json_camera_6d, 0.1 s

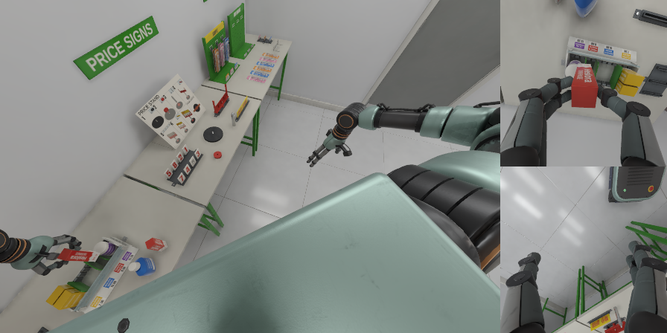R 334 -44 749, 0 52 86, -91 36 -22, 126, tips 0 -75 146, 12 74 147, -12 74 147. L -638 309 586, 0 52 86, -21 84 -50, 28, tips 0 24 145, 12 -22 147, -12 -22 146. Base. Camera 911, 0 -51 -86
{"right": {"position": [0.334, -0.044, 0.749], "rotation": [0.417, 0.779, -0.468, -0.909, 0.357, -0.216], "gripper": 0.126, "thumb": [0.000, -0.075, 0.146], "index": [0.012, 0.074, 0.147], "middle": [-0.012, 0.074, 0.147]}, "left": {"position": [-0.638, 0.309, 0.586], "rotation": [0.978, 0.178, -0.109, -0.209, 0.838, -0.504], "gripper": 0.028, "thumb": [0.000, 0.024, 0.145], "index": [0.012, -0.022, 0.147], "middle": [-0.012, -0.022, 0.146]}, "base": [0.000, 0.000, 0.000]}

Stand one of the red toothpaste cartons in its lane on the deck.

{"right": {"position": [0.334, -0.044, 0.749], "rotation": [0.418, 0.779, -0.468, -0.909, 0.357, -0.216], "gripper": 0.126, "thumb": [0.000, -0.075, 0.146], "index": [0.012, 0.074, 0.147], "middle": [-0.012, 0.074, 0.147]}, "left": {"position": [-0.675, 0.326, 0.594], "rotation": [0.942, 0.286, -0.174, -0.335, 0.807, -0.486], "gripper": 0.014, "thumb": [0.000, 0.015, 0.143], "index": [0.012, -0.015, 0.145], "middle": [-0.012, -0.015, 0.145]}, "base": [0.000, 0.000, 0.000]}
